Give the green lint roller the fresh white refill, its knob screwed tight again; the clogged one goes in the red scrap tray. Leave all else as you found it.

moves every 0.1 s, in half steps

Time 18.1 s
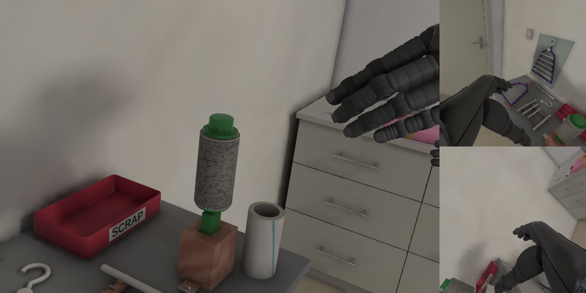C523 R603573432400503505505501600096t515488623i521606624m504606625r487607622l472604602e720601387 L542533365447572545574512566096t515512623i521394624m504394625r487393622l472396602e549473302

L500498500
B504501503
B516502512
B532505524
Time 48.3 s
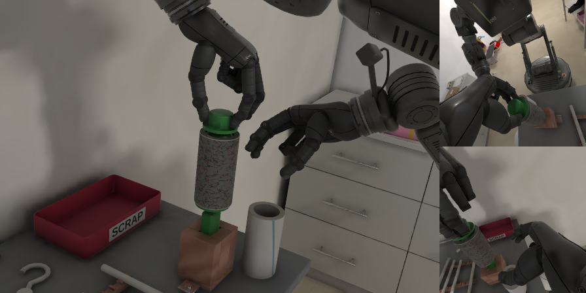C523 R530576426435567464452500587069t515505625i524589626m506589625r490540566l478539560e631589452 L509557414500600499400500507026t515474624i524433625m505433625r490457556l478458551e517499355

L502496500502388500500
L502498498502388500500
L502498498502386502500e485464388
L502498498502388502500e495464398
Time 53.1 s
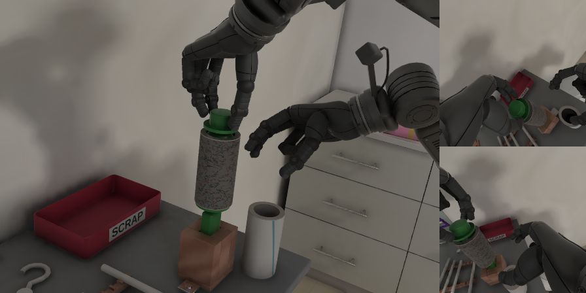C523 R529576426435567464452500587069t515505625i524589626m506589625r490540566l478539560e631589452 L509556414500600500561500421040t515481625i524425626m506426625r490459566l479461560e512489319

hold
hold
Lt500495500i499505500m500503501
Lt500494500i499506500m500504501
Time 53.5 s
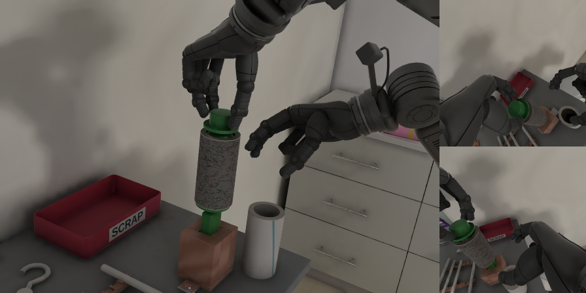C523 R530576426435567464452500587069t515505625i524589626m506589625r490540566l478539560e631589452 L509556415500600500561500421036t515478625i524428626m506427626r490459566l479461560e512489319

Li500506500m500505500
Lt500495500i500506500m500506500
Lt500500499i500503500m500506500
Lt500498499m500501499
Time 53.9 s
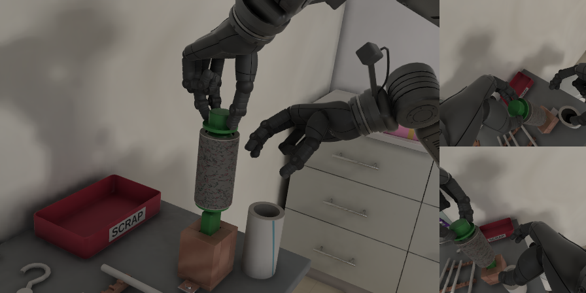C523 R530576426435567464452500587069t515505625i524589626m506589625r490540566l478539560e631589452 L509556415500600500561500421030t515477625i524432626m506433626r490459566l479461560e512489319

Lt500492498i500504499m500502498l500500499
Lt501485497i499506498m500503498r500500497l500500497
L502498500500494500500t501483496i499507498m500506498l501500497e504490506
L502498500500474500500i499508498r500500497
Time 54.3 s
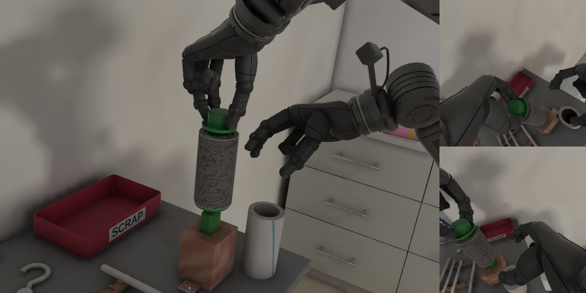C523 R529576426435567464452500587069t515505625i524589626m506589625r490540566l478539560e631588452 L509556414500600500564500423027t515474624i524433626m507432625r490460563l479461557e512488319

L502496500500448500500m500507498r500500497l501499497
L502498500500418500500
L502496500500398500500t503485497r500500497l500500498e529470590
L502496502500390500500m499507498r500500497l500500498
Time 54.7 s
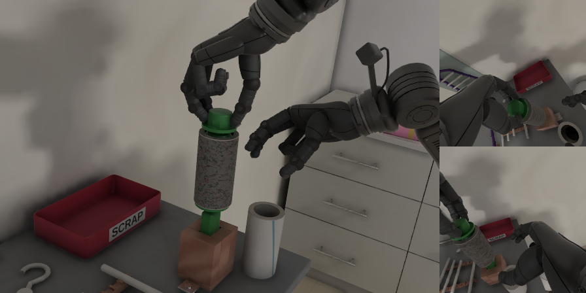C523 R530576426435567464452500588069t515505625i524589626m506589625r490540566l478539560e631588452 L509556414501600500595499470027t514475624i524433626m507432625r490460560l479460554e516483330

L502498500498388500500
L502498500498386500500
L502498498498386500500r500499498l500499498e535508594
L502498498500386500500
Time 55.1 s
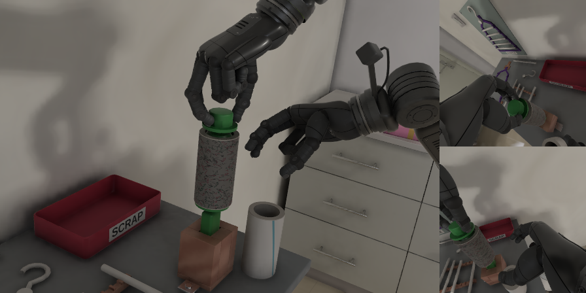C523 R530576426435567464452500588069t515505625i524589626m506589625r490540566l478539560e631589452 L509556415501600500589499546027t514475624i524433626m506432625r490459557l479460552e522483350

L502498498500388500500
L502498500500388500500t503485496r499499499l500499499
L502498500498388500500
L500498498500388500500
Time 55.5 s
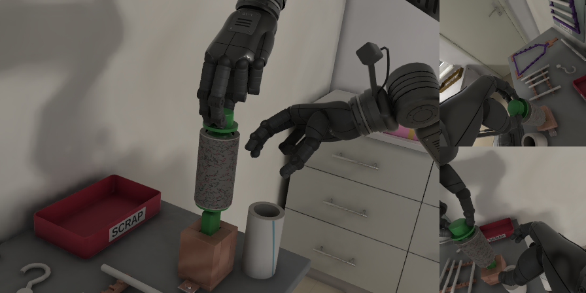C523 R530576426435567464452500588069t515505625i524589626m506589625r490540566l478539560e631589452 L509556415500600500531500595027t515474624i524433626m506432625r490458556l478458551e526490363

L500498498500390500500r500498499e514534538
L500498496500388500500e518522536
L502496498500390502500e516514528
L502498498502388500500
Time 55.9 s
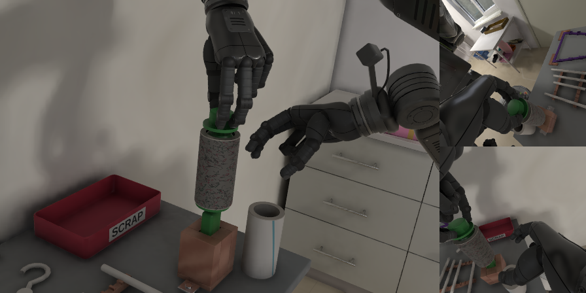C523 R530576426435567464452500587069t515505625i524589626m506589625r490540566l478539560e631589452 L509556415500600500456500590027t515474624i524433626m506432625r490457556l478458550e529495370

L500496500502388500500e468530474
L500498496502388500500
L500498494500388500500e445512431
L502498496500388500500
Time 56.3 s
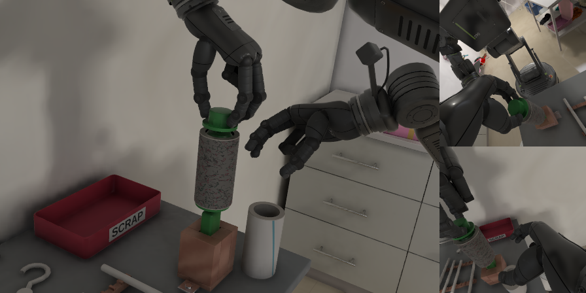C523 R530576426435567464452500587069t515505625i524589626m506589625r490540566l478539560e631589452 L509556415499600499406500533027t516474624i524433626m506433625r490457556l478458550e521498362

L502498498502388498500
L502496498502390500500
L502496498502388500500
L502496498502388500500e481466388
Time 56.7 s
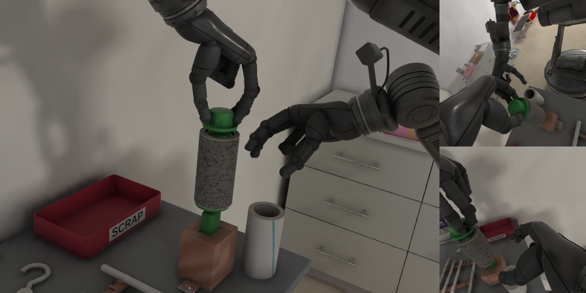C523 R530576426435567464452500587069t515505625i524589626m506589625r490540566l478539560e631589452 L509556415500600499409500458027t516474624i524433626m506433625r490457556l478458550e514493341

L502496498502388502500e489470388
L502496498502386502500e499466402
L504496498502394502500
L504496500502406500500e526444456
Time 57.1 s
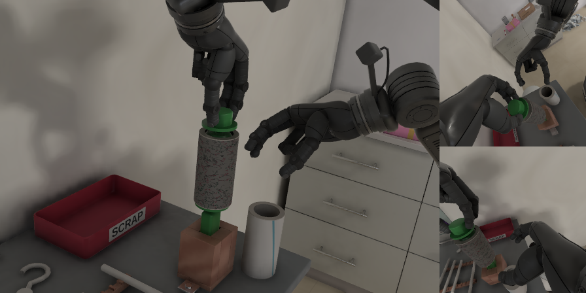C523 R529576426435567464451500587069t515505625i524589626m506589625r490540566l478539560e631588452 L509556414500600499463499407027t516474624i524433626m506433625r490457556l478458550e514485323

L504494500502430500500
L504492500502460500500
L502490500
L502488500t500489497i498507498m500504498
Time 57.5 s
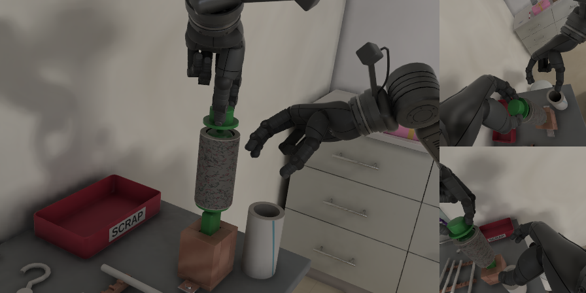C523 R530576426435567464452500587069t515505625i524589626m506589625r490540566l478539560e631588452 L509555414500600500487500401027t516474624i524433626m506433625r490457556l478458550e518477320

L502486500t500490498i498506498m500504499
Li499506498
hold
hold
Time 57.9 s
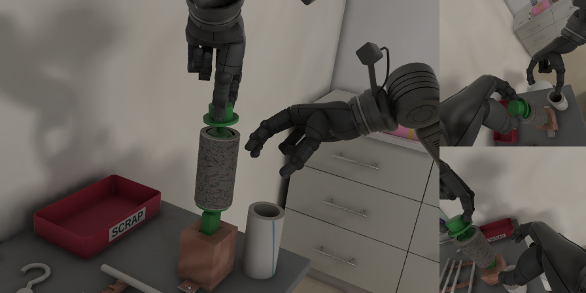C523 R530576426435567464452500587069t515505625i524589626m506589625r490540566l478539560e631588452 L509553414500600500487500401027t515475624i524433625m506432625r490457556l478458550e518477320

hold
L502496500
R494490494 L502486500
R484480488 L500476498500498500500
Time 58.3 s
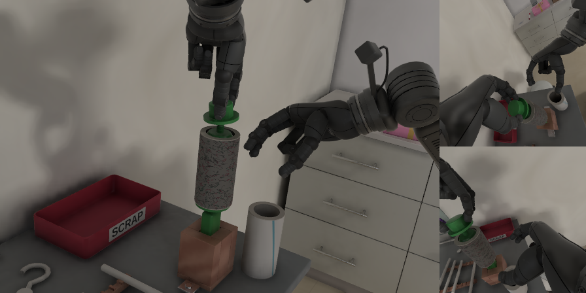C523 R529575425435567464452500587069t515505625i524589626m506589625r490540566l478539560e630588452 L509552415500600500487500401027t515475624i524433625m506432625r490457556l478458550e518477320

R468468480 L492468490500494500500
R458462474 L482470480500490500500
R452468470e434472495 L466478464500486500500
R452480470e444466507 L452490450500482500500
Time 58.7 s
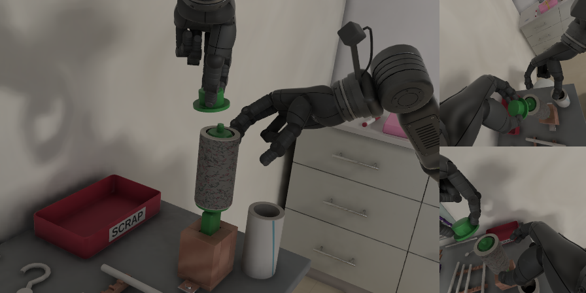C523 R520569420435567464452500587069t515505625i524589626m506589625r490540566l478539560e619585449 L504547410500600500495500400027t515475624i524433625m506432625r490457556l478458550e520474316

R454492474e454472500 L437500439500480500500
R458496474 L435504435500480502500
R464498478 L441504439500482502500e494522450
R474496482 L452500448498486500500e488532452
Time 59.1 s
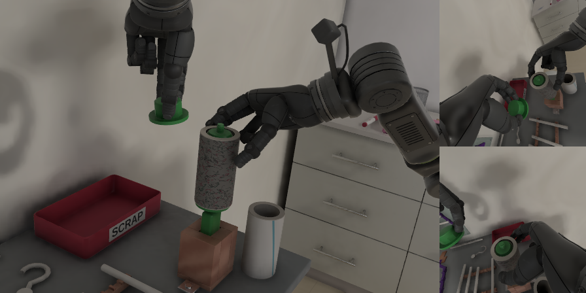C523 R511568416435567464452500587069t515505625i524589626m506589625r490540566l478539560e610581448 L491548397500600500508500400027t515475624i524433625m506432625r490457556l478458550e520476306

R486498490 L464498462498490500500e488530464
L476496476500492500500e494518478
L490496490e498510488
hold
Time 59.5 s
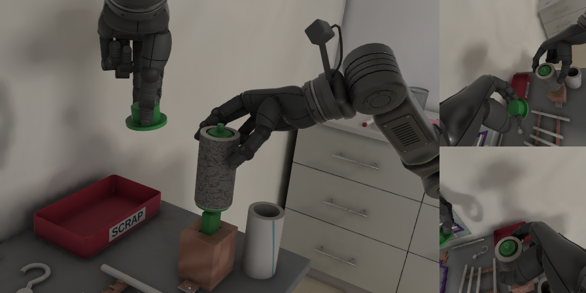C523 R510569415435567464452500587069t515505625i524589626m506589625r490540566l478539560e609581446 L486548393500600500512500401027t515475624i524433625m506432625r490457556l478458550e518481300

hold
hold
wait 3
R504496502
L504496502
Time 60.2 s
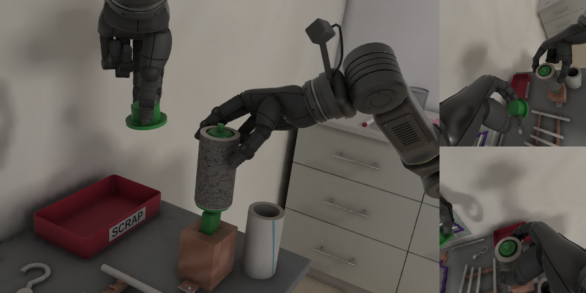C523 R510568415435567464452500587069t515505625i524589626m506589625r490540566l478539560e609581446 L486548393500600500512500401027t515475624i524433625m506432625r490457556l478458550e518481300

hold
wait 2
Rt500504500i500496500m500495500
hold
Ri500496500m500495500
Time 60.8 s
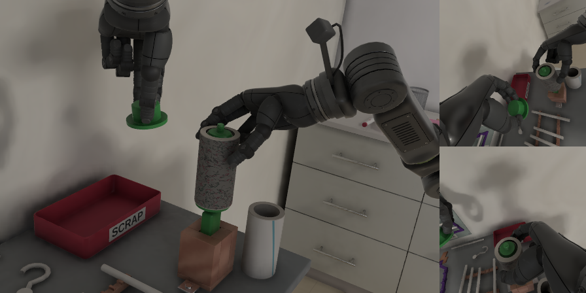C523 R510568415435567464452500587063t515508625i524586626m506585625r490540566l478539560e609581446 L486548393500600500512500401027t515475624i524433625m506432625r490457556l478458550e518481300

Rt500504500i500496500m500495500
Ri500496500m500495500
Rt500504500i500496500m500495500
Rt500504500i500495500m500495500
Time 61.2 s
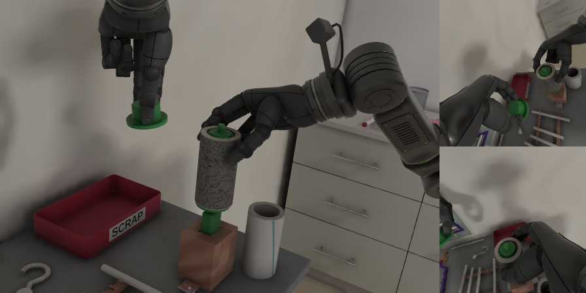C523 R510568415435567464452500587054t515511625i523581626m506579625r490540566l478539560e609581446 L486548393500600500512500401027t515475624i524433625m506432625r490457556l478458550e518481300

Rt500504500i500495500m500498500
Rt500499500i500495500m500500499
Ri500498500
Rt500504499m500497499
Rt500511499i500497499m500495500r500500497l501500498
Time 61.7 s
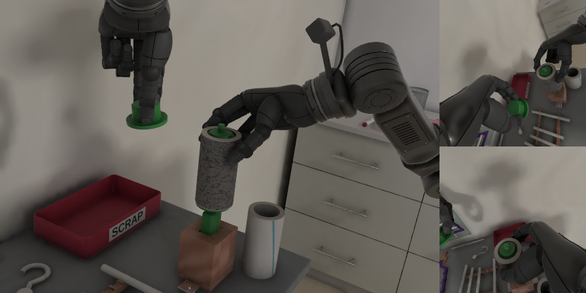C523 R510568415435567464452500587052t515511625i524577626m506578625r490540566l478539560e609581446 L486548393500600500512500401027t515475624i524433625m506432625r490457556l478458550e518481300

Rt500514499i500495499m500494500
Rt500512499m500494499r500500497l501500497
R504490502i499493499m500492498r500500497
R504478502r500500497l501500497 Lt500489497i499505499m501505498
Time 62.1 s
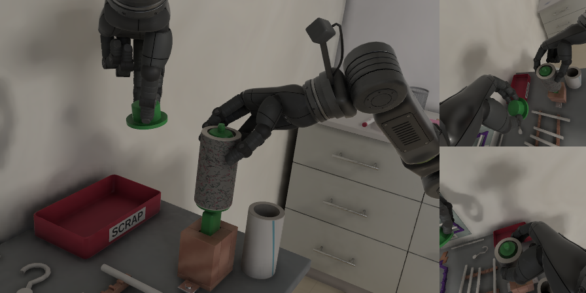C523 R510568415435567464452500587049t515513624i524577625m506578625r490540562l479539557e609581447 L486548393500600500512500401027t515475624i524433625m506432625r490457556l478458550e518481300

R502458500t501512499r500500497
R502438500
R502424500m500493499r500501497l500500498e462454516
R502418500e458434536
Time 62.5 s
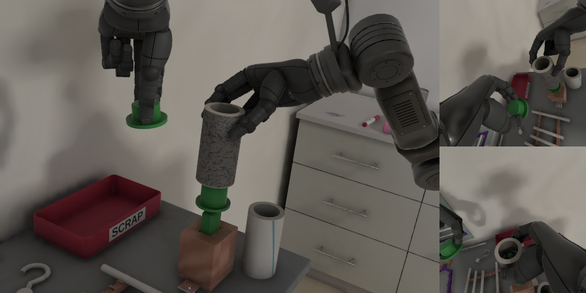C523 R510557415435567464451500587049t515513624i524576625m506577625r490540559l479539554e603575447 L486548393500600500512500401027t514475624i524433625m507432625r490457556l478458550e518481300

R504418502e460418546
R504420502r499501498l500501498e464412546
R504420500e470412540
R502428500e476420532
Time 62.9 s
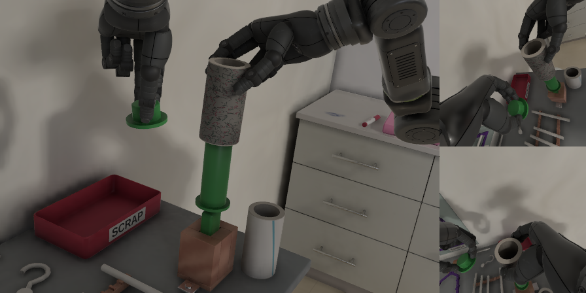C523 R510542415435567464452500588049t515513624i524576625m506577625r490541557l479540552e596558456 L486548393500600500512500401027t514475624i524433625m507432625r490457556l478458550e518481300

R496440506r500502499l500501499e482430526
R486454516500504500500e488436524
R470474532500508500500e494454518
R452494546500510502500e498476508
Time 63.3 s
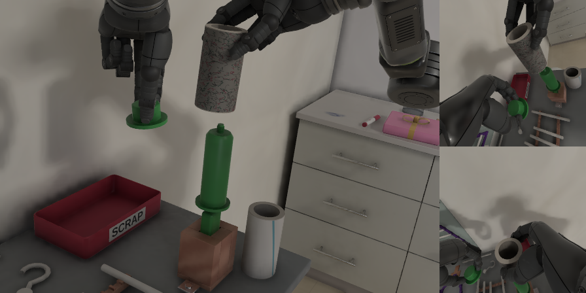C523 R507533418434567466454500589049t515513624i524576625m506577625r490543556l478541551e593546461 L486548393500600500512500401027t514475624i524433625m507432625r490457556l478458550e518481300

R439520557500510500500e500498500
R433540561500512500500e500510494
R433560559500512500500e498520490
R435570555500510502500e498524488
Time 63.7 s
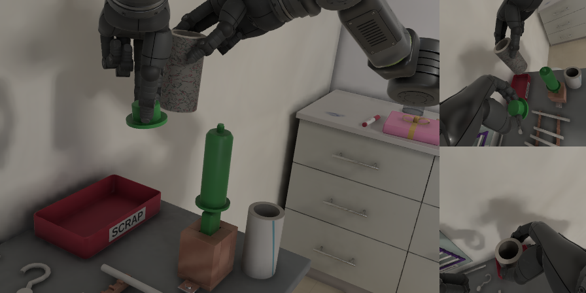C523 R493540430432567471461500592049t515513624i524576625m506577625r490543556l478541551e593546460 L486548393500600500512500401027t514475624i524433625m507432625r490457556l478458550e518481300

R438576551500508502500e498526484 Lt502490498
R442580549502508502500e496524480
R446584545502508502500t502513498l500501500e494524478
R446590543e490522474
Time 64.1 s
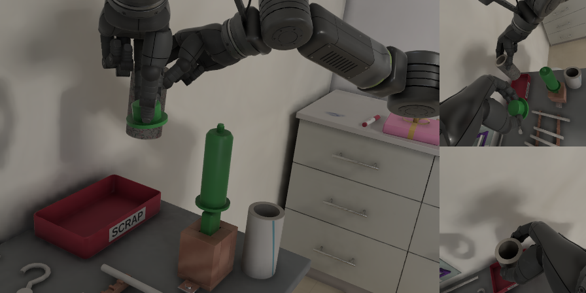C523 R481556440430567475466500594049t515513624i524576625m506577625r490543556l478541551e592551457 L486548393500600500512500401027t515475624i524433625m507432625r490457556l478458550e518481300

R448592540500504500500e490520472
R454592538
R460590532
R468584524
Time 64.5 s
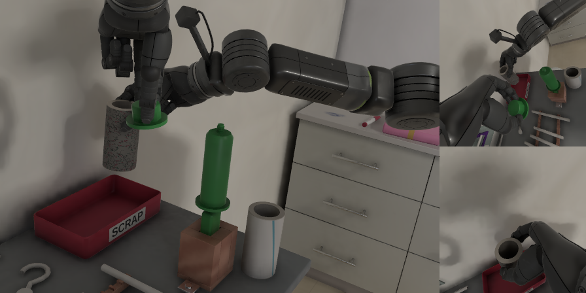C523 R471575448430567476467500595049t516513624i524576625m506577625r490543556l478542551e590555451 L486548393500600500512500401027t515475624i524433625m507432625r490457556l478458550e518481300

R478566516
R490550508
R498528504
R502510500
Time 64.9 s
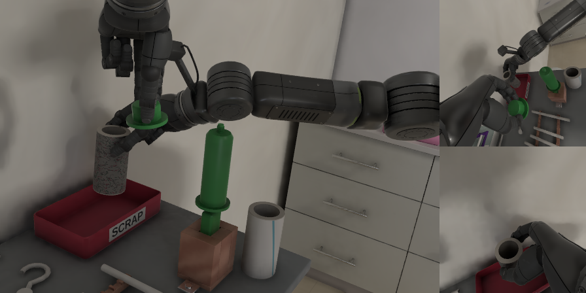C523 R467585450430567476467500595049t516513624i524576625m506577625r490543556l478542551e588557447 L486548393500600500512500401027t515475624i524433625m507432625r490457556l478458550e518481300

hold
hold
hold
R502508500
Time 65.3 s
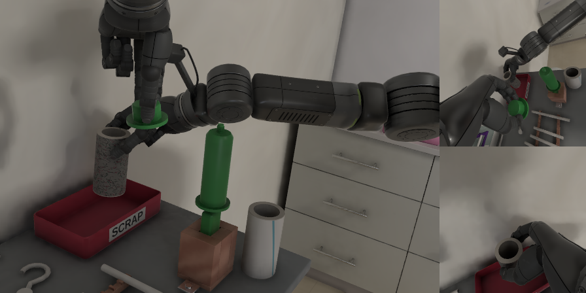C523 R467586450430567476468500595049t516513624i524576625m506577625r490543556l478542551e588557447 L486548393500600500512500401027t515475624i524433625m507432625r490457556l478458550e518481300

R504520500e498502496
R504538500e498502496
R504546502t501512499i500494499m500492497e498498496
R502546502e494496494
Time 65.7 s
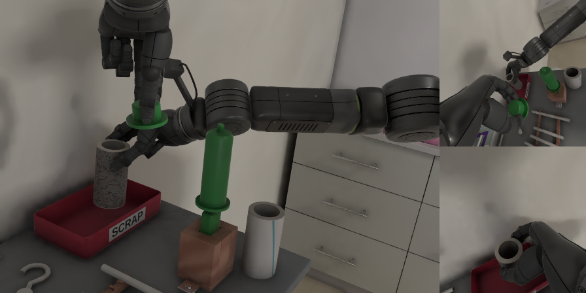C523 R467593450430567476468500595048t516513624i524576625m506577625r490543556l478542551e588558446 L486548393500600500512500401027t515475624i524433625m507432625r490457556l478458550e518481300

R502536500e494494494
R504526500e494496494
R504518500e496496494
Re496496496
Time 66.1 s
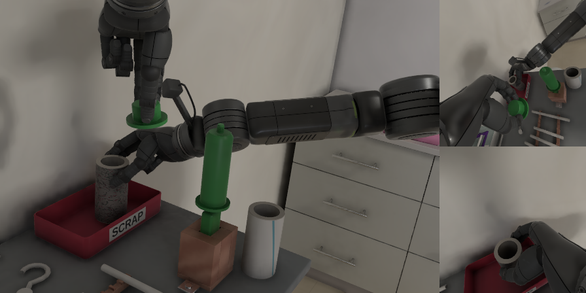C523 R467599450430567476467500595048t517512624i524576625m507576624r490543556l478542551e587557445 L486548393500600500512500401027t515475624i524433625m507432625r490457556l478458550e518481300

R504504500t499513499i499496500m499494499
hold
hold
R502498502500500500500
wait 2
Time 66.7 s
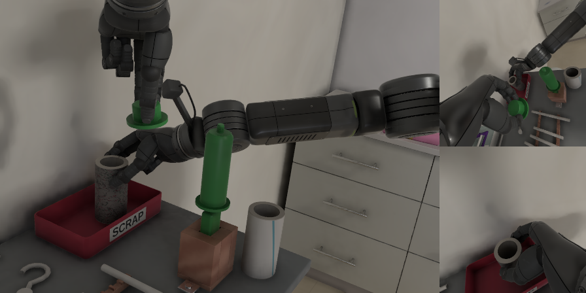C523 R467599450429567476467499594049t516513624i524576625m506576625r490543556l478542551e587557445 L486548393500600500512500401027t515475624i524433625m507432625r490457556l478458550e518481300

hold
R504496500
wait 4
R502498500t500506500i500497500m500496500
Rt501500500i500499500m500499500
Rt500499500i500501500m500501500
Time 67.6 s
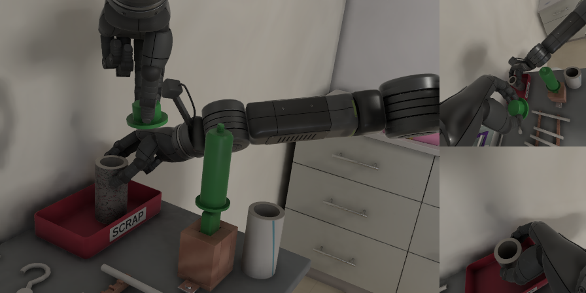C523 R467599450430567476467499595051t516511624i524576626m506577625r490543556l478542551e587557445 L486548393500600500512500401027t515475624i524433625m507432625r490457556l478458550e518481300

Rt500499500i500502500m500502500 Lt500490498m499505498
Rt500499500i500503500m500503500
Rt500498500i500503500m500503500
Rt499493500i500510500m500509500r500499504l501498502
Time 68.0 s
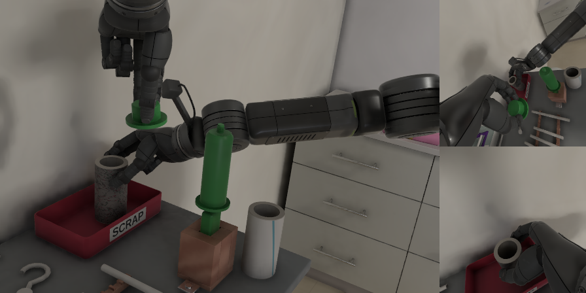C523 R467599450430567476467499595056t516509624i524580626m506580625r490543556l478542551e587557445 L486548393500600500512500401027t515475624i524433625m506432625r490457556l478458550e518481300

Rt499492500i500512500m500511500l500499503
Rt499494500r500498507l501498506
Rt500498500l500499504
Rr500501503
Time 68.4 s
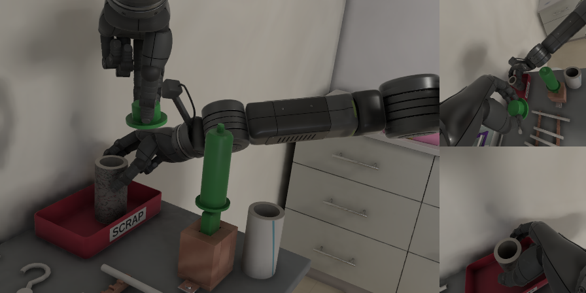C523 R467599450430567476467499595073t515502625i524591626m506591625r490541563l478540557e587557445 L486548393500600500512500401027t515475624i524433625m506432625r490457556l478458550e518481300

Rr500500502l500500502
R504498502r500500502
R506502502r500499502
R506502502l501500501e500496504
R506500502r500499501e500494504
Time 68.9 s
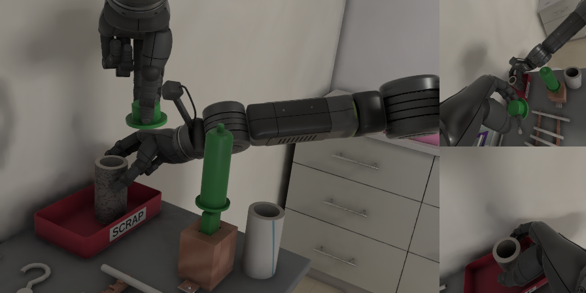C523 R467600450430567476467499595073t515502625i524591626m506591625r490541565l478540558e587557446 L486548393500600500512500401027t515475624i524433625m506432625r490457556l478458550e518481300

R510490504
R518484506l500499501
R528474510
R540462514
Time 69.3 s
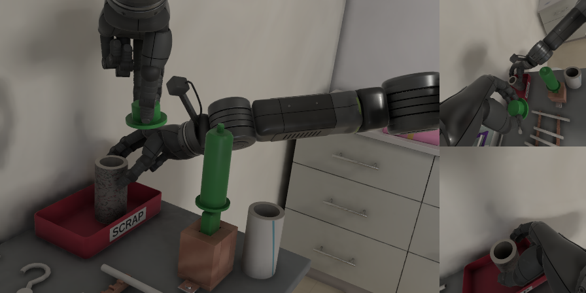C523 R470597451429567476467499595073t515502625i524591626m506591625r490540566l479539559e590556450 L486548393500600500512500401027t515475624i524433625m506432625r490457556l478458550e518481300

R550456514
R554458507
R564464495500500498500e544496552
R580466485e553498554
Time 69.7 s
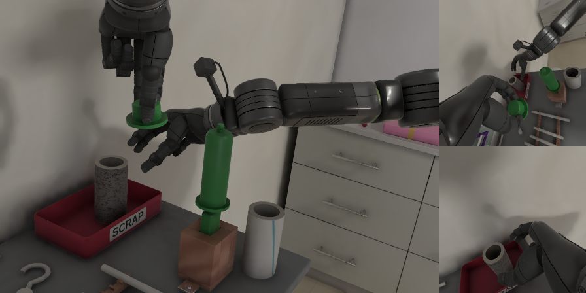C523 R481590453430567476468500595073t515502625i524591626m506591625r490540566l478539560e599556461 L486548393500600500512500401027t515475624i524433625m506432625r490457556l478458550e518481300

R596468475500498496500e563502553
R608476467e566508547
R612480461500498496500e564510541
R614488457e562512533
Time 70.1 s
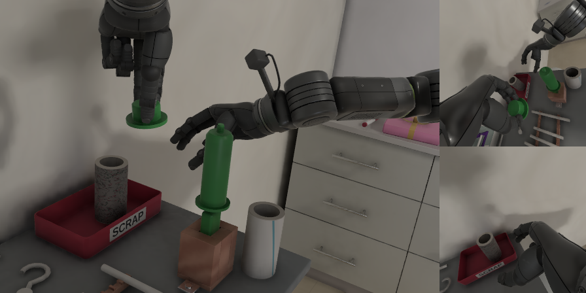C523 R501585447431569476467500594073t515502625i524591626m506591625r490540566l478539560e612558471 L486548393500600500512500401027t515475624i524433625m506432625r490457556l478458550e518481300

R610494455502498498500e556514525
R610502453502498496500e554514519
R610508449e550518514
R606512447500498496500e544520508
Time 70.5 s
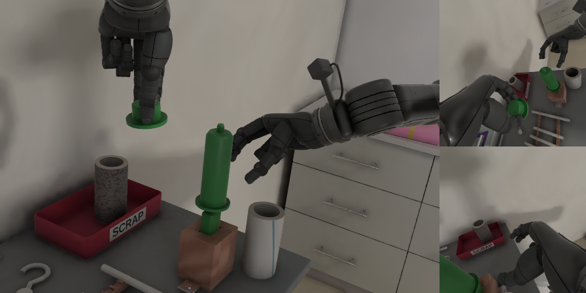C523 R523585437433570477467499594073t515502625i524591626m506591625r490540566l478539560e623560475 L486548393500600500512500401027t515475624i524433625m506432625r490457556l478458550e518481300

R600516447e540524502
R588518453e532522498
R570516459500498498500
R550514472
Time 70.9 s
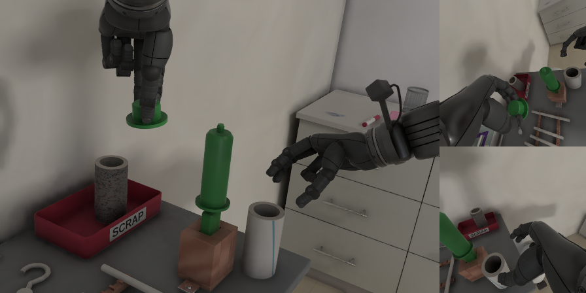C523 R540588428434571476466500594073t515502625i524591626m506591625r490540566l478539560e630565475 L486548393500600500512500401027t515475624i524433625m506432625r490457556l478458550e518481300

R530506482
R514504492 Lt499489498m500504499
hold
hold
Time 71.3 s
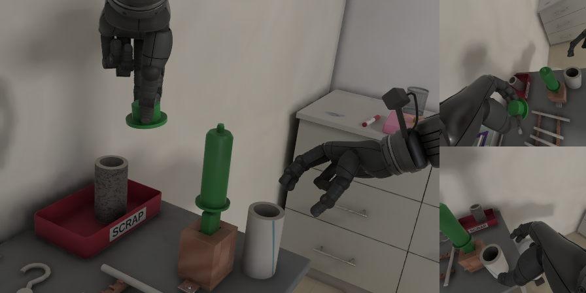C523 R544589425434572476465500594073t515502625i524591626m506591625r490540566l478539560e632567474 L486548393500600500512500401027t514475624i524433625m506432625r490457556l478458550e518481300

hold
R492506496t500502500i500499500m500497501
R480514492i499500500m500498500
R466528486500500498500t500507500i500498500m500496500r500500498l500501499
